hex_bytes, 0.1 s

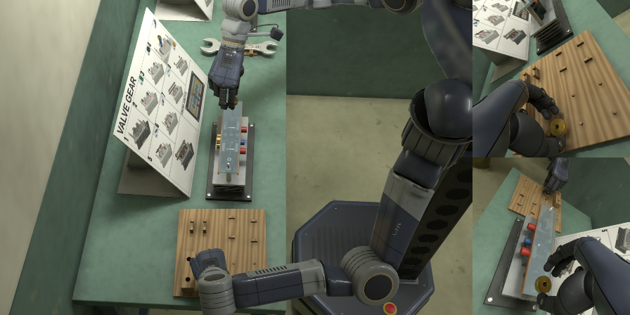R -14 1065 908, 0 100 0, -31 0 -95, 32, tips 15 24 124, 24 70 125, 6 70 125, -10 40 66, -21 39 59. L -46 1182 465, 0 100 0, 20 0 -98, 31, tips 15 -24 125, 24 -70 125, 7 -70 126, -10 -40 66, -21 -39 60. Base. Camera 1217, 0 83 56, 100 0 0

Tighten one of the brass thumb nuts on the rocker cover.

8027FC81D800800800ABB800800800800800800800800800800800800800800800801803820800800800AC1800800800800800800800800800800800800800800800800800800
